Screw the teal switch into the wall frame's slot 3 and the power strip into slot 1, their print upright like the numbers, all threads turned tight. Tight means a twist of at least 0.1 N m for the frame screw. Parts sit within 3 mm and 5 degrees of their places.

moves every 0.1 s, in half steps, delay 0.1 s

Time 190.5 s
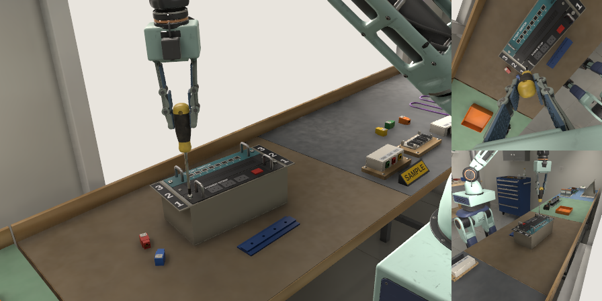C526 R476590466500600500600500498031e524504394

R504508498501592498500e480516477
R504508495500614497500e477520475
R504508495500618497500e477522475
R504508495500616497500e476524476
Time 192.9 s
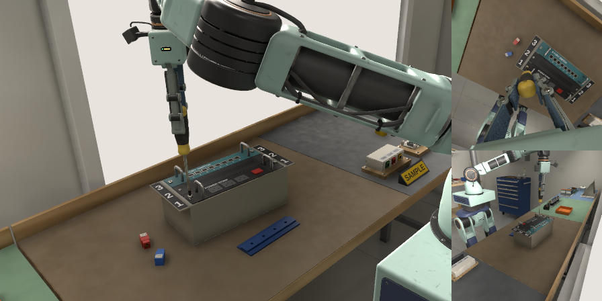C526 R475589465500600500512500599031e502535382

R501494496500408500500e508480497
R501498496500388500500
R501498493500384500500e511476494
R502498494499384502500
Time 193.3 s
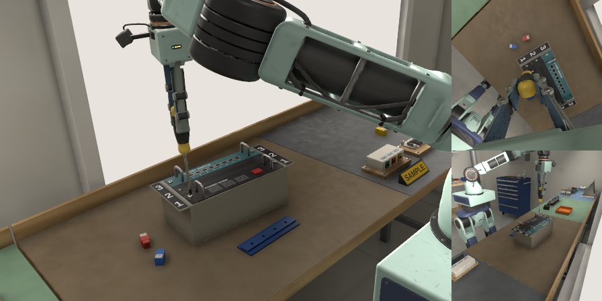C526 R475589464500600500448500585031e505530381

R504500495499384502500e513474498
R504498498499384502500
R504498498500384500500e516472500
R506498500500384500500
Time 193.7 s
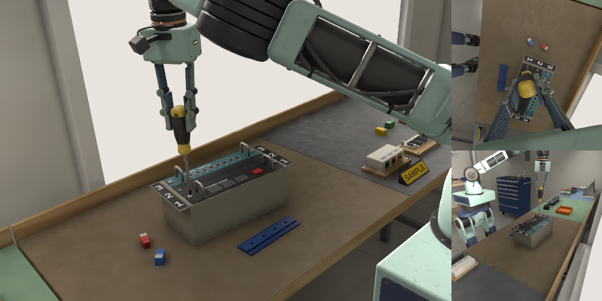C526 R476589464500600500400500503031e508523381

R506500500500384500500e519472503
R506500502499384502500
R506500502499384502500e519472509
R505498504502384501500
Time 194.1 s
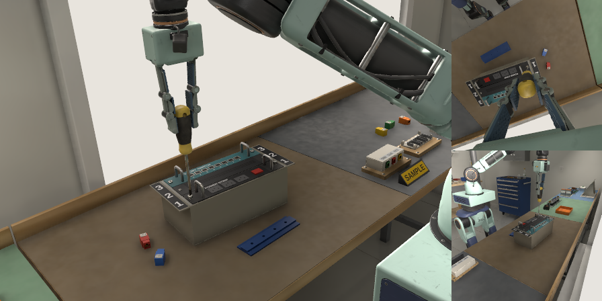C526 R477589464500600500426500433031e512517383

R502498504502386501500e521472510
R502498504500384500500
R500500506500384500500e521476518
R499498504499382502500
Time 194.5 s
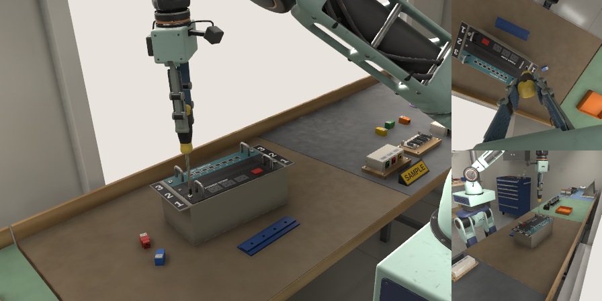C526 R477589465500600500504500400031e517511386

R499498504499384502500e520478520
R498498506502384501500
R496500505502384501500e520482520
R495500503500384500500
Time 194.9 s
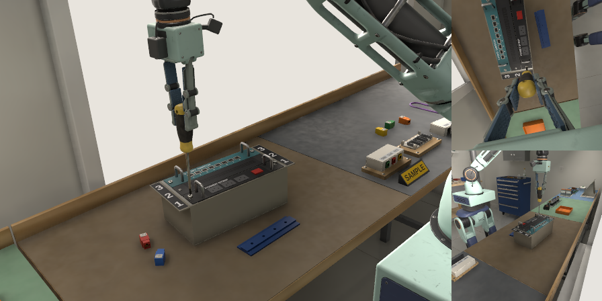C526 R477589466500600500586500448031e521506391

R496500502500392500500e517488520
R497498500499434502500
R500498500499476502500
hold
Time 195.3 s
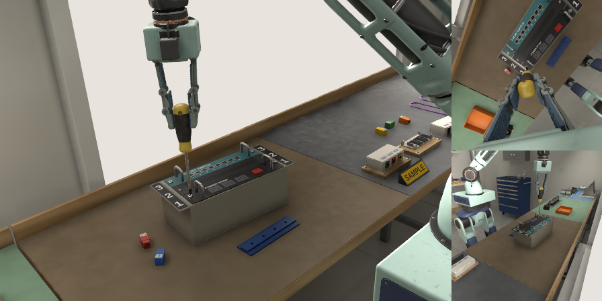C526 R476589466500600500600500498031e524504394

hold
R500508500
R500514500500508500500
R503512500501548498500
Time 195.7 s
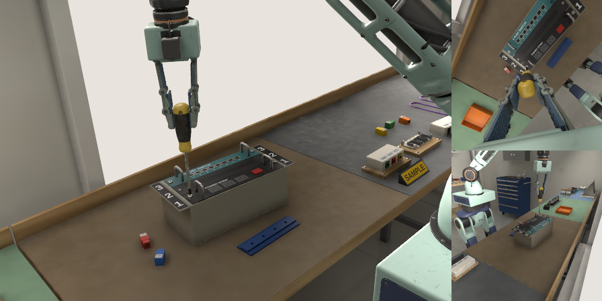C526 R476590466500600500600500496031e524505394

R504508498501592498500e480516480
R504508498501614498500e474520475
R503508497500618497500e474522475
R504508495500618497500e474524475
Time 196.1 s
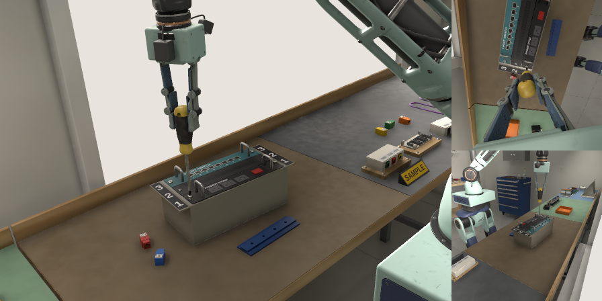C526 R477590466499600500577500436031e520508390

R502508494500618497500e475526473
R501508493500618497500e476528476
R498508493500618497500e474530478
R498508493500616497500e474532481
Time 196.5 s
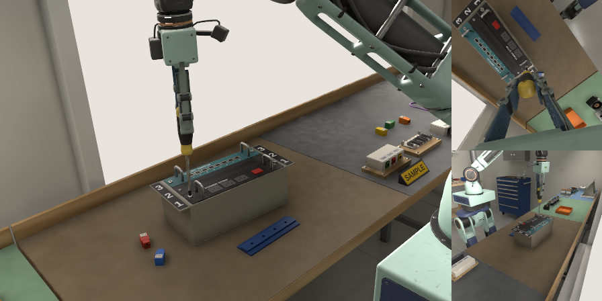C526 R477590465499600500488500401031e515513385

R497508495500618497500e475534483
R495510496500618497500e475534486
R495510496500618497500e475534489
R495510496500618497500e477536490
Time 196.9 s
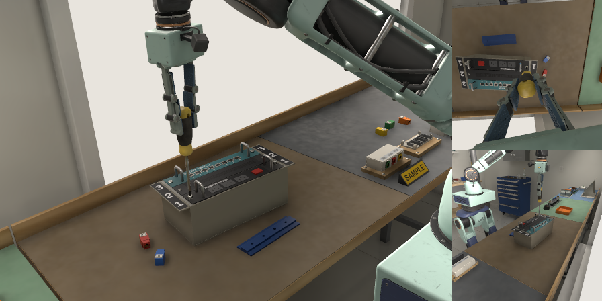C526 R477590464499600500416500445031e510519382

R494510498500618497500e478538492
R493510499500618497500e478536495
R494510500498618499500e480536499
R496510502498618499500e482534500
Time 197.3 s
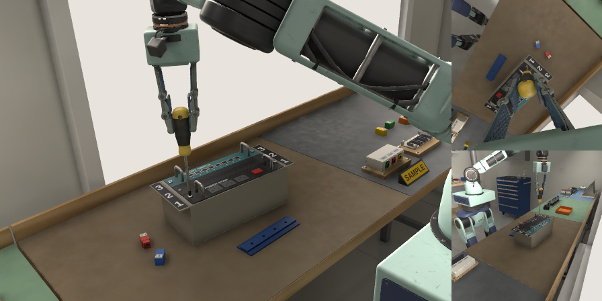C526 R476590464500600500402500519031e506526381

R495510503498618499500e485532503
R496510505500618497500e485532503
R496510505500618497500e486532504
R499510504501618498500e486532501
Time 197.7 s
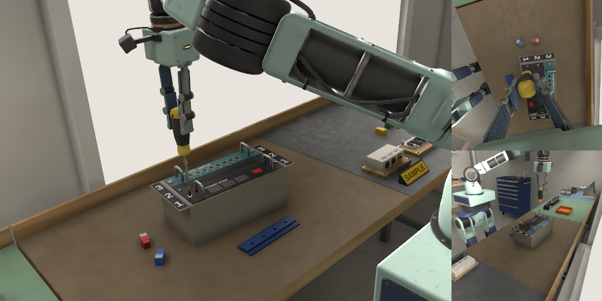C526 R475590465500600500452500588031e504532382

R499510504501610498500e489528501
R500502503501570498500
R499496502501516498500
R500494497500456500500
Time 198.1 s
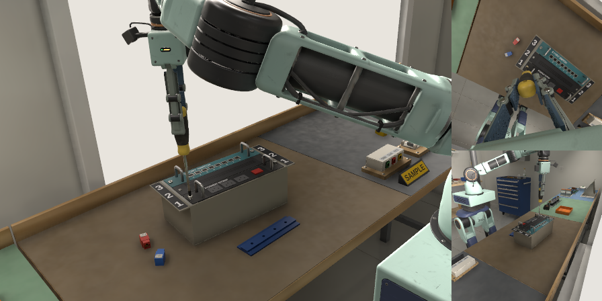C526 R475590465500600500512500599031e502535382

R501494496500408500500e507480498
R501498496500388500500
R500500494500384500500e510476495
R502498494499384502500
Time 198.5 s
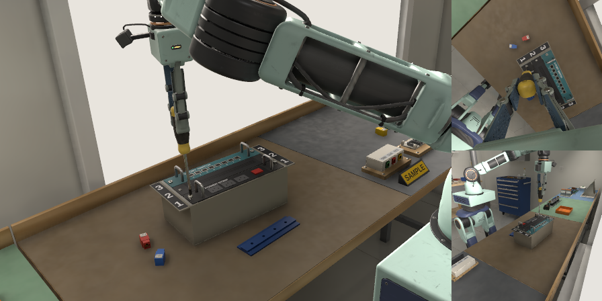C526 R475589464500600500439500579031e505530382

R504498495499384502500e513474498
R505498497500384500500
R505500497500382500500e516474500
R507498498499384502500
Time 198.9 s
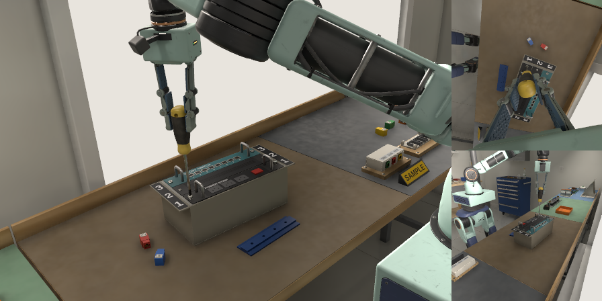C526 R475589464500600500401500514031e508523381

R507498501499384502500e517470504
R506498502500384500500
R503500503500382500500e519472509
R502500504500386500500
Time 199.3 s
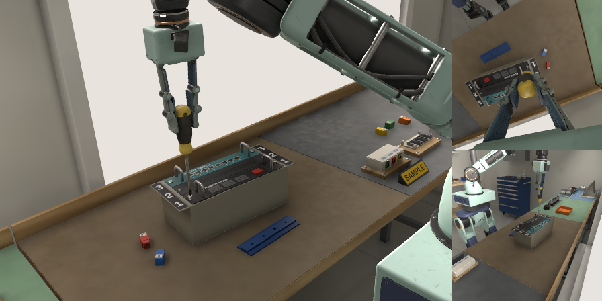C526 R477589464500600500426500433031e512517383

R502500504500384500500e522472514
R503498505500384503500e522474514
R500498506500382503500
R500498506500384500500e521476518
